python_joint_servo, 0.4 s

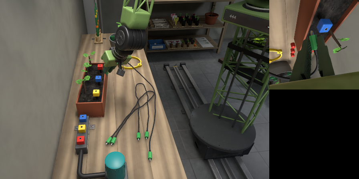R joints 7 58 108 87 -32 -3, 860 -222 141, 17 -56 -81, 98 -2 22, 13. Torso joints 883. Base. Camera 1237 485 646, -48 -63 -61, -80 60 0
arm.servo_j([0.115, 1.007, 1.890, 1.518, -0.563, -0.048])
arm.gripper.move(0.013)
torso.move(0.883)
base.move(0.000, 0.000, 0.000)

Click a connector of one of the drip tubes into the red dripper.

arm.servo_j([0.161, 1.032, 1.931, 1.304, -0.793, -0.092])
arm.gripper.move(0.000)
